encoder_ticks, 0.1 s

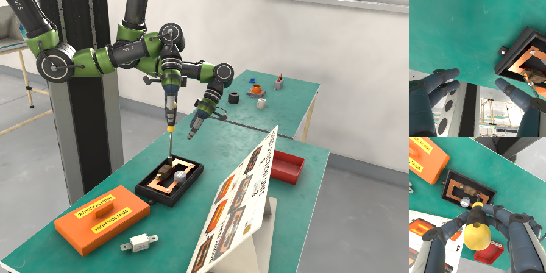R joints -71 14 94 -43 -108 -99, 298 189 228, 0 -2 -100, -91 41 0, 22, tips 0 -21 145, 12 16 146, -12 20 145. L joints 56 -20 107 40 -109 100, 217 312 102, -26 -31 -91, 78 -63 0, 60, tips 0 39 137, 12 -38 139, -12 -38 139. Torso joints 838. Base. Camera 1154 -188 685, -75 44 -49, 48 87 6
1242,2212,3123,1564,818,918,22,0,-21,145,12,16,146,-12,20,145,2683,1820,3263,2506,811,3182,60,0,39,137,12,-38,139,-12,-38,139,838,0,0,2048

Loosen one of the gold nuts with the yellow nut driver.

1254,2144,3207,1652,1037,621,7,0,5,134,12,-6,136,-12,-5,134,2683,1820,3263,2506,811,3183,59,0,39,137,12,-38,139,-12,-38,139,838,0,0,2048
